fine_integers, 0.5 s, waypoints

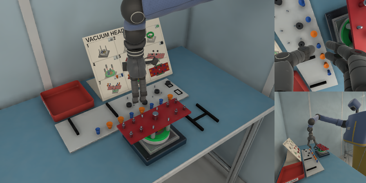R 774 -81 131, -6 -1 -100, -96 28 6, 24, tips 0 -24 176, 15 22 178, -15 23 178. Base. Camera 101 261 755, 70 -35 -63, -45 -89 0
77399,-8150,13085,18577,-24680,-483,2411,0,-2404,17639,1517,2225,17770,-1517,2291,17763,0,0,0

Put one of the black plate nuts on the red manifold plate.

85101,-7998,5471,14131,-27912,-341,2406,0,-2469,17633,1517,2215,17775,-1517,2338,17761,-3,-3,1
